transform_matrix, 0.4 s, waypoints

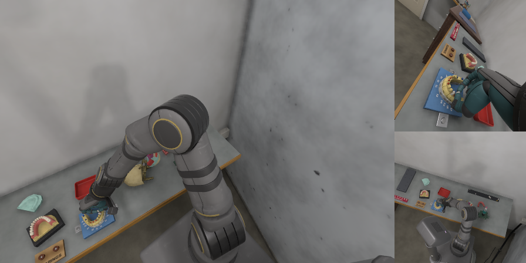R 382 242 47, 0 0 -100, 45 89 0, 0, tips 15 29 90, 16 45 92, 5 37 56. Base. Head -39 48. Camera 1 109 688, 52 -43 -74, -63 -78 0
matrix: -0.892 0.452 -0.002 0.382 0.452 0.892 -0.003 0.242 0.000 -0.003 -1.000 0.047; gripper: 0.000; thumb: 0.015 0.029 0.090; index: 0.016 0.045 0.092; middle: 0.005 0.037 0.056
base: 0.000 0.000 0.000
head: -0.682 0.830

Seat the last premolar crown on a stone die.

matrix: -0.895 0.445 -0.003 0.382 0.445 0.895 0.001 0.242 0.003 -0.001 -1.000 0.041; thumb: 0.015 0.032 0.089; index: 0.017 0.041 0.090
